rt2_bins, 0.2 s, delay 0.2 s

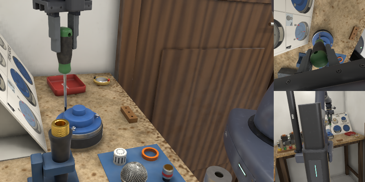R 558 -64 221, 0 0 -100, -59 -81 0, 33. Camera 401 496 392, -1 -91 -42, -99 -3 11

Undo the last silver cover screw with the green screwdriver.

0 128 129 128 128 129 215 201
